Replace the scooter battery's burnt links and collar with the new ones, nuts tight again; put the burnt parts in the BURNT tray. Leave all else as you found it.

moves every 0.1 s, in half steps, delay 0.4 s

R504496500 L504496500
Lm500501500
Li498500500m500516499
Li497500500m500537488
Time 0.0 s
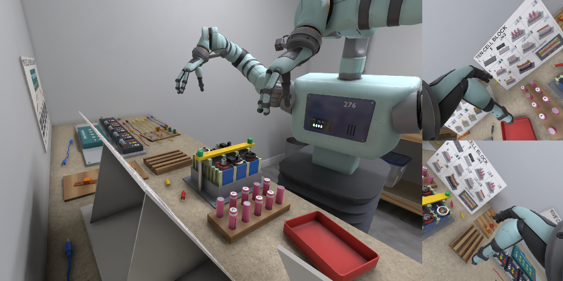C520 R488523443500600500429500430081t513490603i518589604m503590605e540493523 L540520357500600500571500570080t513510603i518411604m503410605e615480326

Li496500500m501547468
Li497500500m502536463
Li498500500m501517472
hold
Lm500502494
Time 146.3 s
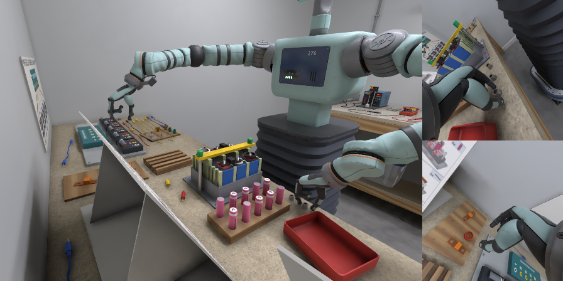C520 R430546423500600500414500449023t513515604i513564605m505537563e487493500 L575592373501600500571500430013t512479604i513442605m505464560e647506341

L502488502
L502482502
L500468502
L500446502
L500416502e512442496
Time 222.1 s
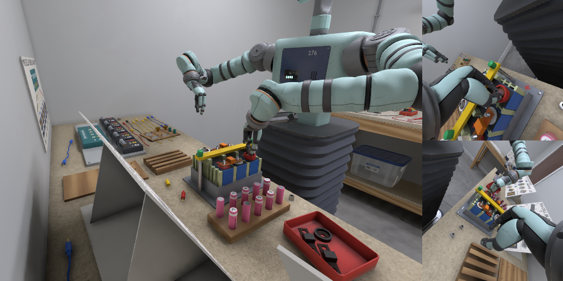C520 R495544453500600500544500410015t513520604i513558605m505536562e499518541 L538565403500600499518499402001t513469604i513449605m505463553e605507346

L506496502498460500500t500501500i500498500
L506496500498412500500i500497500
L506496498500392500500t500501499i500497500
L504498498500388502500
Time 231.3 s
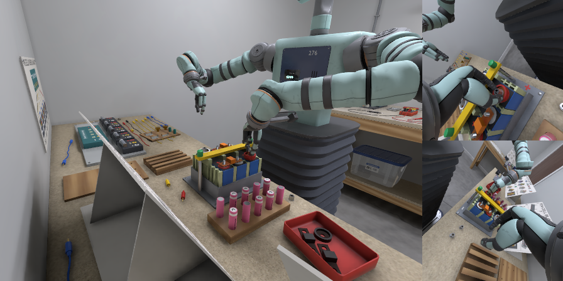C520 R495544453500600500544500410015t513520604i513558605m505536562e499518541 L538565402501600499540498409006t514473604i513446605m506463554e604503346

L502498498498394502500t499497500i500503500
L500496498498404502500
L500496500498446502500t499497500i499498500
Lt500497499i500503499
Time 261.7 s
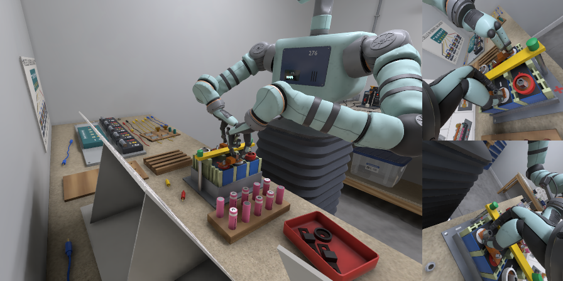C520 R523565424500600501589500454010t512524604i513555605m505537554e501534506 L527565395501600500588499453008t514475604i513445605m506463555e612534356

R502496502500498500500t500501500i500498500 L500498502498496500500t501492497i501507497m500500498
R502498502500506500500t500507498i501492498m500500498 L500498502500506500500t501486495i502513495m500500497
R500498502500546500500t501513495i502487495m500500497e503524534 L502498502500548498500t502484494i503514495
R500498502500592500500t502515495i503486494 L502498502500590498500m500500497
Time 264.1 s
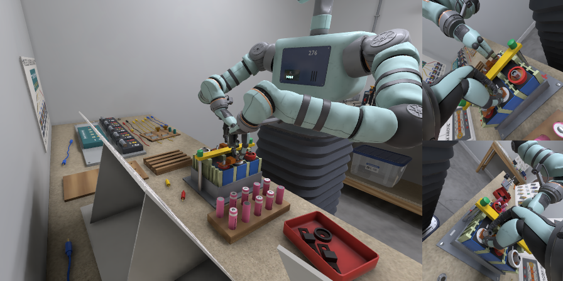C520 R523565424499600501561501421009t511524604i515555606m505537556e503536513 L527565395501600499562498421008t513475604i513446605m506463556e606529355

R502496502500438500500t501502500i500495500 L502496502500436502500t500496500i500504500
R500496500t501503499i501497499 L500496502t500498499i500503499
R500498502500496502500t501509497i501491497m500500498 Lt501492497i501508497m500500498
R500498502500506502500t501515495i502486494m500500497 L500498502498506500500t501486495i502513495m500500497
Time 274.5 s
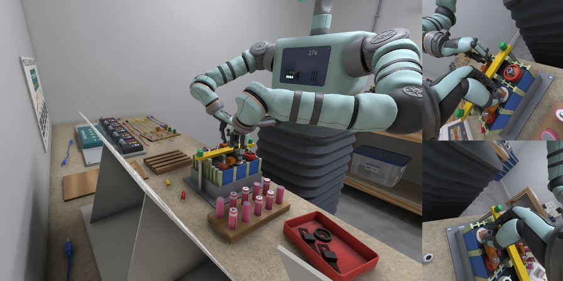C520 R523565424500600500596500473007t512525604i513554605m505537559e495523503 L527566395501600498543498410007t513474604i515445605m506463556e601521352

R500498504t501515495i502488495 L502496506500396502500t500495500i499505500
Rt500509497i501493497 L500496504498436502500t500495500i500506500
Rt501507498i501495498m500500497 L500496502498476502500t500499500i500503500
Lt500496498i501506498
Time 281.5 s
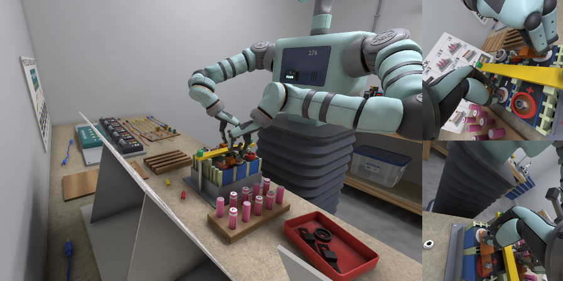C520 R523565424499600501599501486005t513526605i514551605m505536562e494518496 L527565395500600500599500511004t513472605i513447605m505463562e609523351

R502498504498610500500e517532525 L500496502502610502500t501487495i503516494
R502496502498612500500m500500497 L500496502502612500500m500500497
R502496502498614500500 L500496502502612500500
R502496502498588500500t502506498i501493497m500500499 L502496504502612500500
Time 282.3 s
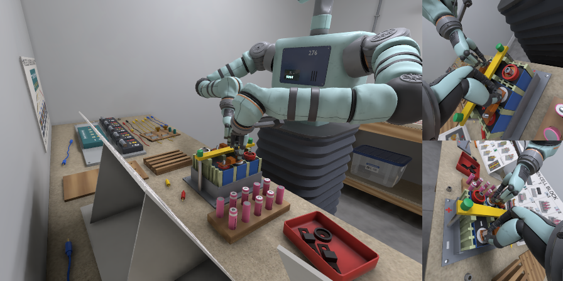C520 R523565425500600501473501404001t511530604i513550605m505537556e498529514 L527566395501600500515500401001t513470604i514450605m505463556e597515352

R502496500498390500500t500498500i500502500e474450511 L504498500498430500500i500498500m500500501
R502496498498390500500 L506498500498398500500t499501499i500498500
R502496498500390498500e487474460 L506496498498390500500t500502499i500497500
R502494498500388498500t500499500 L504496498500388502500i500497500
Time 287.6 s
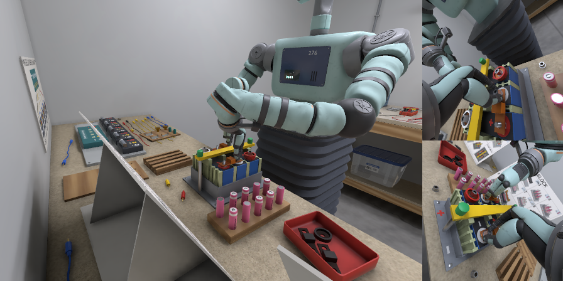C520 R523565425500600500464500407004t513528604i513551605m505538552e520554512 L527566396500600500463500407004t513472604i514449605m506462552e588529367

R502496500500388498500t500498500m500499503 L502498500500390502500t500501501i499499500m500501504
R502496500500388498500t500501501m500499510e473456423 L502498500500390500500i499501500m500501510e537542533
R502496502500388498500t500504501i500497501m500499510 L504498500500388500500t499498501i499503500
R504496502500396498500 L504498502500396502500t499497500e500540556
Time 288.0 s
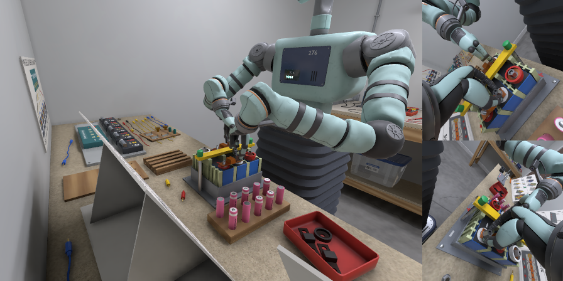C520 R523565424499600501552501415007t512526604i513553605m505538552e508543512 L527566395501600499553499415007t513474603i514446605m506462552e606541365

R502496500500438500500t500503500i500496500 L502496502498438502500t499496500i500504500
Rt500505498 L500496500498480500500t500496500i500499500
R502496502t501511496i501491496m500500498
R502496502500508500500t502516494i503486494m500500497 L502498502498506498500t500498499i500504499
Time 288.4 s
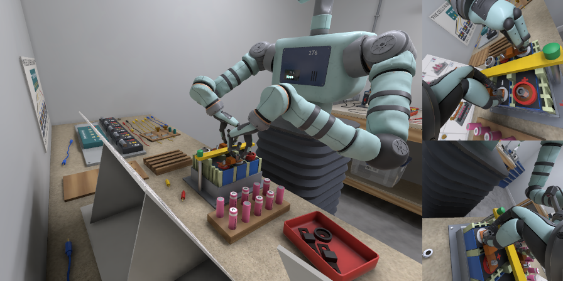C520 R523565424500600500599500485006t512526605i513553605m506536560e502533496 L527566395501600501599499485007t513475604i513447605m506464560e614551372

R502496500500546500500t502517494i503485494 L502500502500546498500t501492497i502510497m500500498
R502496502500590502500m500500497e512542566 L500500502500592500500t501487495i502516495m500500497e504462446
R500496502500610500500m500500497 L502498500500610500500t501486495
R500496502500612500500e525546577 L502496500500612500500t501486495i502514495m500500497e471456461
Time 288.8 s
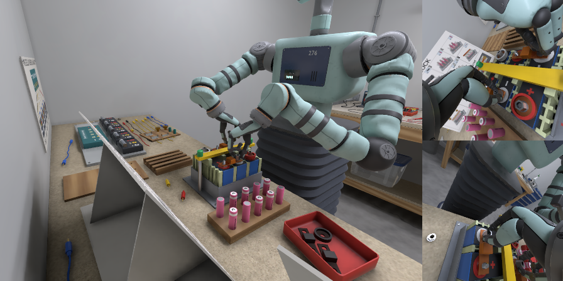C520 R523565424500600500599500513002t513528605i513550605m506537562e501529490 L527566395500600500599500512004t513472605i513448605m506463562e614554377

R502498502500610500500m500500497 L502496500502614500500m500500497
R502498502498612500500e532540557 L502496502502614500500i503515494e435456486
R502498502498612502500e539542541 L500496500502612500500m500500497
R502498502500612502500t505516494m500500498e545542516 L502496502502612500500
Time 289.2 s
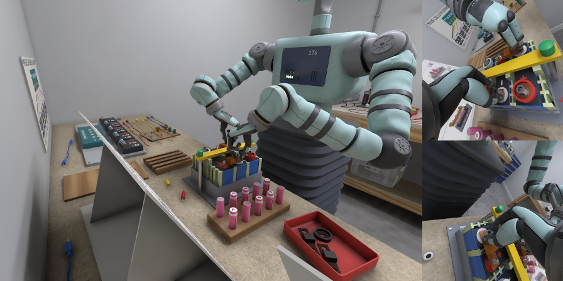C520 R523565424500600501590501457001t511529604i515549605m506537558e504537502 L527566395501600499590499457001t513471604i513450605m506463560e613547368

R502498502500612500500 L502496502500612500500
R502498502500604500500t504512496i500489496e557546472 L502496502500604500500t501490497i501511496m500500499
R502496502500562502500t501504499i500496499m500500501 L502496502500562500500t500496499i500504499
R502496500500512504500t499499500i501500500 L502496502500510500500t500501500i500499500m500500501
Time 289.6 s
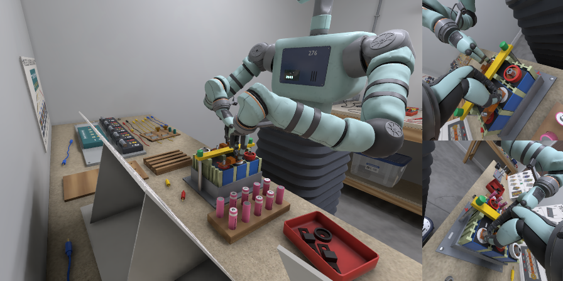C520 R523565424500600500526501403001t511530604i515549605m506537556e511546514 L527566395500600500526500403001t513471604i514450605m506463557e600537364

R502498500502454502500t499499500i501501500 L504496500500454500500t500501500i500499500
R502498502502410500500t499499500i500502500 L502498500498410500500t500501500i500498500e565550484
R502498502500392500500t500498500i500502500e445450516 L502498502498392500500t500502500i500497500
R500496500500388500500t499496500i500503500e454456492 L502498500500388500500i500497500
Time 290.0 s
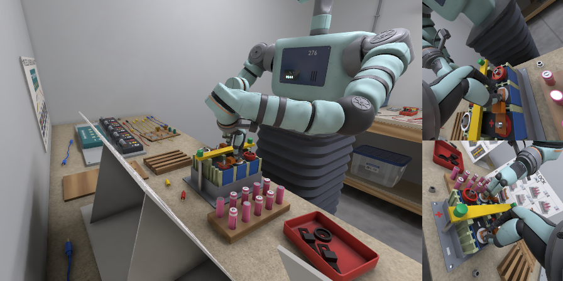C520 R523565425501600500458500409002t512529604i514550605m506537554e521554511 L527566395500600500457500410002t513471604i514450605m506463555e586527368

R502496500500386498500i501502499 L504498500502388502500t500502500
R502496500500386498500e464460449 L504498500500388502500e568546508
R500496500500388498500t501498500i499501500m500500503 L502498500500390500500m500500502
R502496500500388498500t503504500i498500500m500500507 L502498500500390500500t500497500i499502500m499500506e535540529
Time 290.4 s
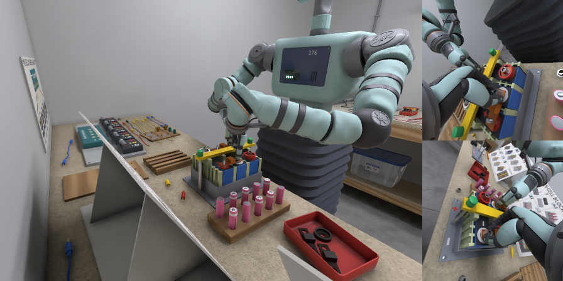C520 R523566425499600501511501401005t511527605i514553606m506537555e512546515 L527566396501600499512499401006t513474604i514448605m506463556e597535365

R502496500500390500500t502506500i498494501 L504498500500388500500t500495500i499504500
R502496500500398500500i499497500 L502496502498396502500m500500504e500542554
R502494500500438500500t501500500i500495500 L502496502498436502500t500496500i500502500
Rt500503499i500497499 Lt501497499i501504499
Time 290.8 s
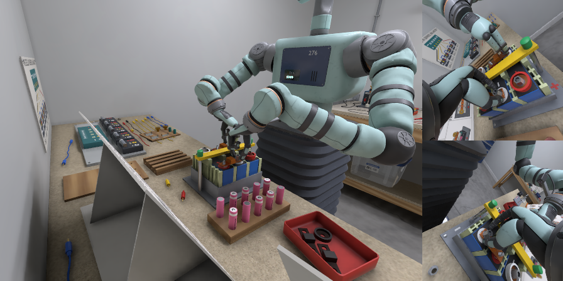C520 R523566425499600500576501435009t510524605i515555605m506537555e504537506 L527566395501600500577499436008t512475604i514446605m506463556e612545365

R502496502500498500500t501509497i501491497m500500499 L500498502t501492497i502510497m500500498
R502498502500506500500t501513496i502489496m500500497 L500498500498506498500t502486495i503515494m500500497
R502498502500546500500e505526534 L500498502500538498500i502515494
R502498502502590500500m500500497 L502498502500576500500t501485494m500500497
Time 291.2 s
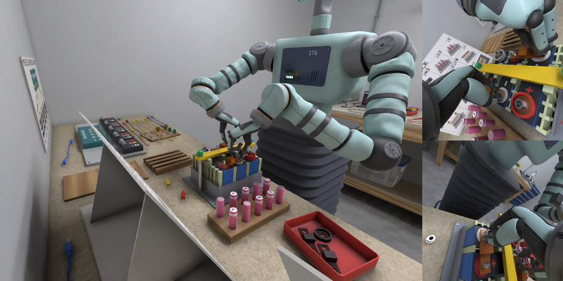C520 R523565424500600500599500510004t513528605i513552606m506537562e501528491 L527566395500600501599500511004t512472605i513448606m505463562e614553375

R500498502500608500500t502512496i501490496m500500497e517546581 L502496502500592500500
R500498504500612502500t503514495i502488496 L502496502500594500500m500500497e485462467
R502498504500612502500t503515495i502487495m500500497e527540571 L502498502502594500500t501485495
R502498502498610500500t503515495i502486495 L500498502502594500500
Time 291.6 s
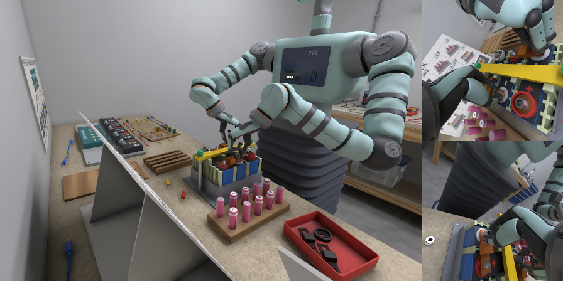C520 R523565424500600500600500496002t512529604i514549605m506537560e501531494 L527566395501600500600499500001t513471604i514451605m505463560e614551372

R502498502498610500500i502485494m500500498e535538539 L500496500500594500500m500500498e444464492
R502498502500612500500m500500498 L502496502500594500500
R502498502500612502500e550546492 L502498502502594500500
R502498502500604502500t503511496i502489496 L502496502502588500500t501489496i502511496m500500498
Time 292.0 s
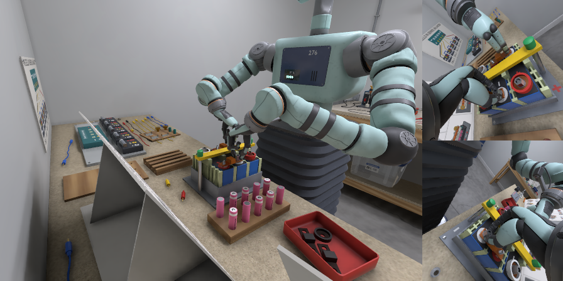C520 R523565424499600501563501422001t511530604i514550605m506537557e505540510 L527566395501600500576499435001t513470604i513450605m506463557e611543364

R502498502498562502500t501504499i500496499 L502496502500552502500t500496499i500504499m500500499
R504498502500510502500t500499500i499501500m500500501 Lt500501500i500499500m500500501
R504498500502454502500t500499500i499502500 L502496502498502500500t500501500i500499500
R502500500502410500500t500498500i500502500e449458524 L502498502500494498500t500502500i500498500
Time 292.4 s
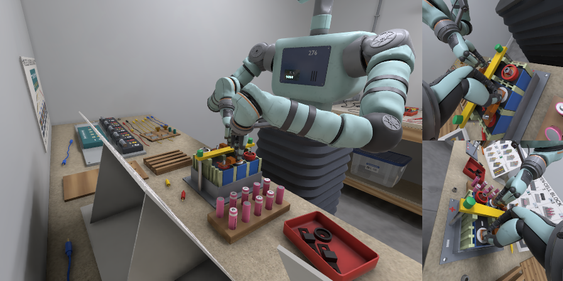C520 R523565425500600501483501402001t512530604i514550605m506537554e514548514 L527566395501600500513500401001t513470604i513450605m506463555e598534364

R500498502500392500500t500498500i500502500 L502498502500456498500t500502500i500498500
R498496500500388500500t500497500i500503500e454454494 L502498500498416500500t500503500i500497500e562542492
R502496500500388498500 L504496500500400502500i500499500
R504496500500388498500e468462449 L506496498500398502500t500497500i500502500m500501507
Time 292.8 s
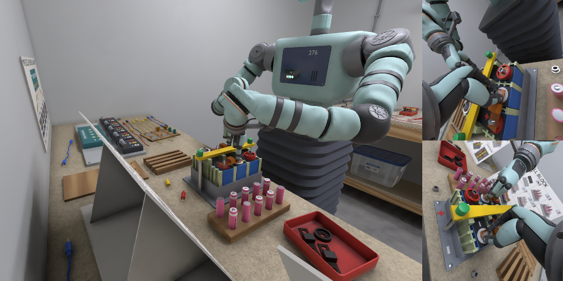C520 R523565424500600500471500404004t511528604i513552605m506537555e515550514 L527566395500600500489500401004t513472604i513448605m506463555e593531365

R504494500500388498500m500500502 L504498500500398500500t500495500i500504500e558540508
R504494498500388498500t501503500i499498500m499499507 L502498500500404502500
R502496500500388500500t501505500i499496500 L500496500500440502500t500499500i500501500
R502496502500396500500i500495500 Lt501494498i501506498m500499499
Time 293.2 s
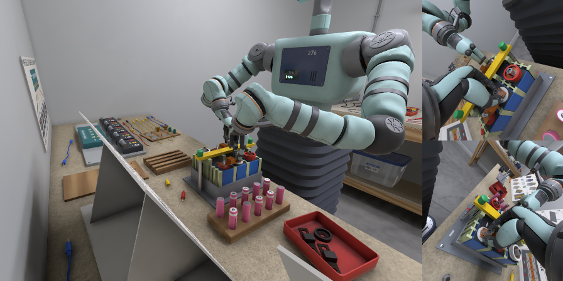C520 R522566425499600501551501414008t511525604i513555605m506537555e505540513 L527566395501600500541499409008t513475604i513446605m506463556e604538363

R502496500500436500500t501499500i501495500 L500498500500498500500t502488496i502512496m500500497
Rt500503499i500498499 Lt502485494i503514494
Rt501508497i501493497m500500499 Li502513495m500500497
Rt501515495i502488495m501500497 Lt501485495i502514495m500500497
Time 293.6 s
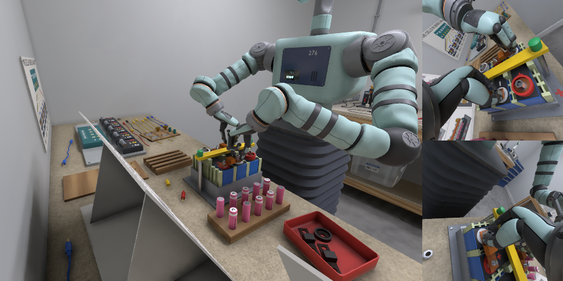C520 R523565424500600500599500483006t512526604i513554605m505536560e500531497 L527566395500600500588500452003t512472605i513448605m506464562e614544364

R502498502500500500500t501512496i501491497 Lt501486495
Rt501507498i501496499m500500497 L502496502m500500497
R502496502i500496499m500500497
L502496502
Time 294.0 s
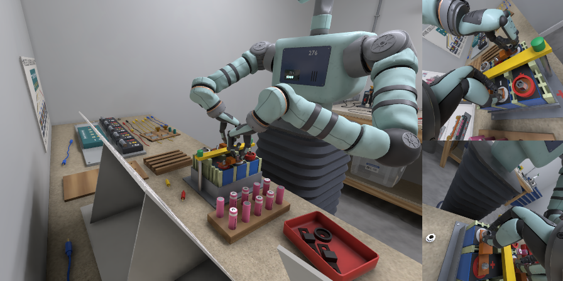C520 R523565424500600500599500512004t513527604i513550605m505536562e500527490 L527566395500600500589500453001t513470604i514450605m506464560e614544365

Rm500500497 Lt501485495m500500498
hold
hold
R502498502500542500500m500501498e505524530 L502494502500534500500m500499498
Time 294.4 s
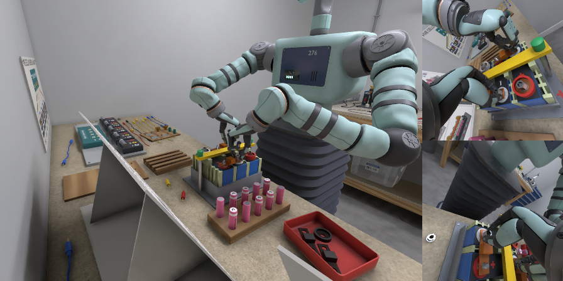C520 R523565424500600500599500512003t512528604i513550605m505536558e500527490 L527566395500600500588500453001t513471604i514450605m506463556e614544364

R500498502500586500500 L502494502500568500500
R500498504500598500500i501495498 L502494504500578500500e462474491
R500498504500598500500t501509498i501493498m500500499e517538571 L502494504500576500500
R500498502500600500500t502510497i502491497 L502494502500562500500
R502498502500600500500t502511496i502489496e524532557 L502494502500546500500
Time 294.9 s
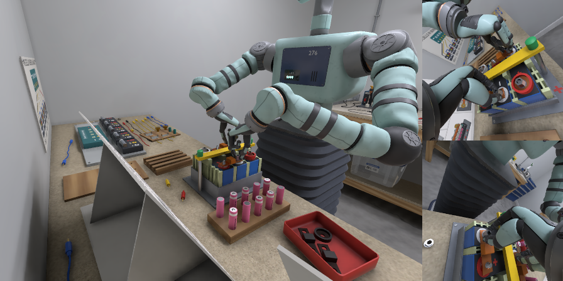C520 R523565424500600500599500489003t512528604i513550605m505537555e500529493 L527566395500600500579500438001t513470604i514450605m506463553e612543364

R502498502498598502500t502513496i502487495 L502494502500534500500
R502498502498598502500t503514495i502486494e529534529 L502494502500524500500
R502500502500598500500i502486495 L502496502500514500500
R502498502500592500500t502510497i501490497e538538493
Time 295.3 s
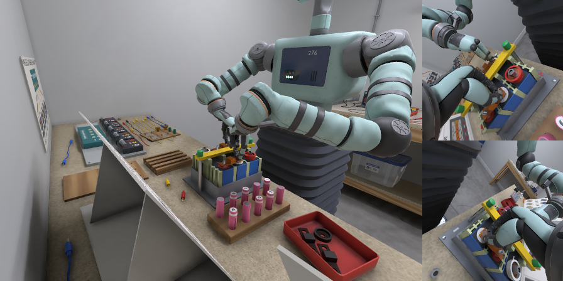C520 R523565424500600501564501423002t512529604i514550605m506537553e503537509 L527566395500600500538500407001t514470604i514450605m506462553e604537362

R502496502500556500500t500504499i500497499
R502498502500518502500t500499500i500501500
R502500502500502502500t500499500
R502498502500496500500t500498500i500502500
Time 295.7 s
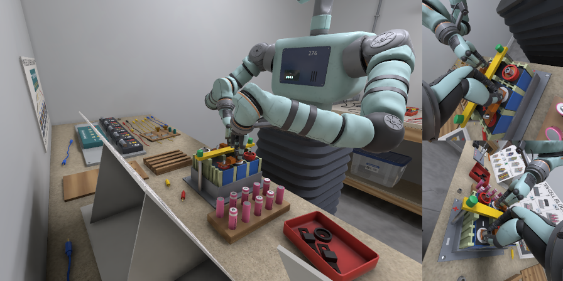C520 R523566424500600500495500400002t513529604i514550605m506537553e509544516 L527566395500600500522500403001t515470604i514450605m506462553e600535363

R502498502500464500500t500498500i500502500
R502498502500430502500i500502500
R500496502500416500500t500498500m500500502e464464499
R500496500500414498500t501498500i500502500m500500505
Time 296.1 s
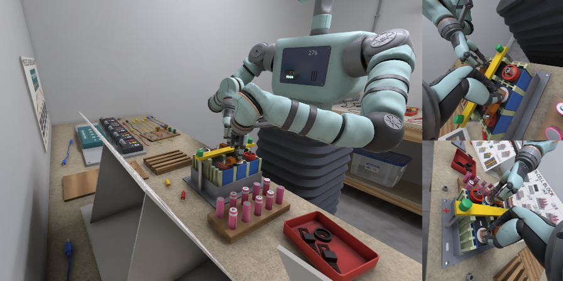C520 R523566425500600500479500402004t512527604i513552605m506537553e513547515 L527566395500600500523500403001t515470604i514450605m506462553e600535363

R502496500500414500500t500498500
R502496500500414500500t500502500i499498500m500499507e478472459 Lt498486494
R502496500500414498500t500504500i499497500
R504496500500420498500i500496500
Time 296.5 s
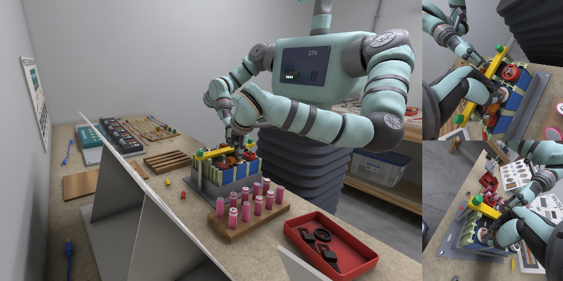C520 R523566425500600500529501404007t512525604i513554605m506537554e507542516 L527566395500600500523500403001t515470604i514450605m506462553e600535363

R502496502500450500500t500504500i500496500
R502496502t500502500i500496500
Ri500497499
Rt501508497i501492497m500501498
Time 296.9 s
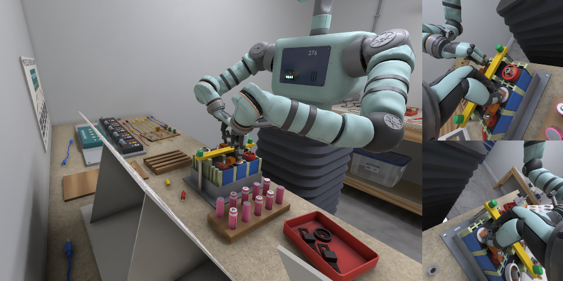C520 R523566424500600500577500436006t512526604i513553605m506536561e502535508 L527566395500600500523500403002t514471604i514450605m506462553e600535363

R502498502500506500500t502514495i503487495m500500497
R502498502500534500500t502515494i503486494 L502494502500508500500
R502496504500564502500t501515495i502486495m500500497e514524542 L504494502500516500500
R502496504500576500500m500500497 L504494504498516500500
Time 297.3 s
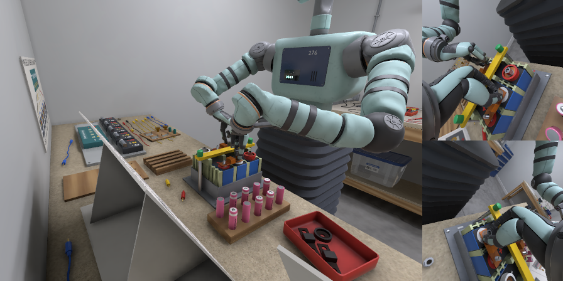C520 R523566424500600500589500455003t512528605i513551605m506536562e500533504 L527566395500600500523500403002t514471604i514450605m506462553e600535363

R502496502498576500500t503514495 L502494504498514500500
R502496502498562500500t504514495m500500497 L502496502500508500500
R502496502500546500500
R502496502500534500500e512514508
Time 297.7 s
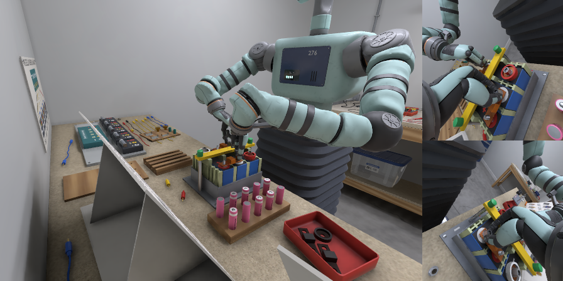C520 R523566424500600501569501428001t511530604i514550605m506536558e502535509 L527566395500600500516500401002t514471604i514450605m506462553e599534363

R502496502500524500500m500500498
R502496502500514500500
hold
Rm500501499
